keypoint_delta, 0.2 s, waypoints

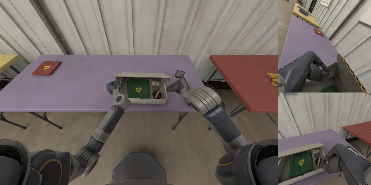R 160 414 348, -49 78 38, 61 -1 80, 0, tips 15 38 125, 17 49 125, 7 44 73, -10 41 65, -22 39 59. L -160 510 494, 18 32 93, 98 -10 -15, 0, tips 15 -37 124, 17 -50 125, 6 -45 63, -10 -43 56, -22 -42 51. Base. Camera 686, 0 79 61, 100 0 0

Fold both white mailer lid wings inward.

R495490505500505489496503492t501506499i500500500m500500499r500500499l501500500 L500500500500501500500501500t503485495i501507497m500500500r500501500l500500500 B500500500
